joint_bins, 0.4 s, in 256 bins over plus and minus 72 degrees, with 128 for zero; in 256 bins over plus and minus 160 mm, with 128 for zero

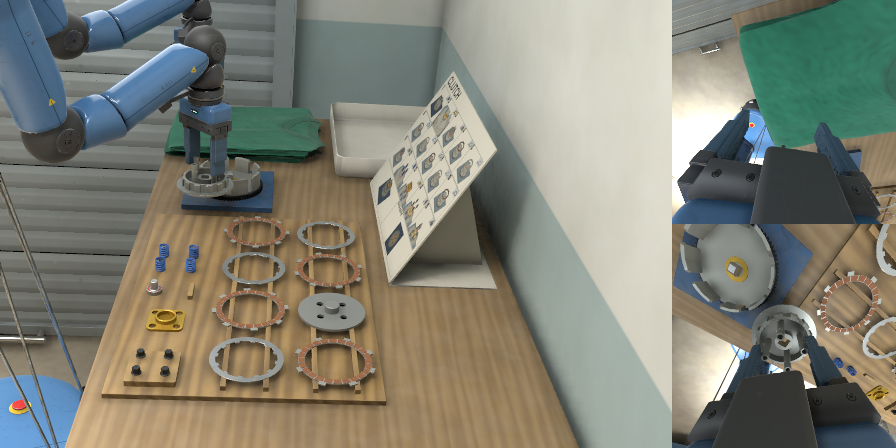R joints -23 11 103 0 -114 -1, 456 -58 118, 0 -1 -100, 41 -91 1, 62. L joints 16 24 86 0 -111 30, 554 352 137, 0 0 -100, 72 -70 0, 94. Torso joints 735. Base. Camera 43 -1519 777, 38 80 -46, 91 -40 7

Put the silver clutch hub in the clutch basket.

119 152 96 128 136 137 142 128 128 128 128 128 128 255 128 128 128 128
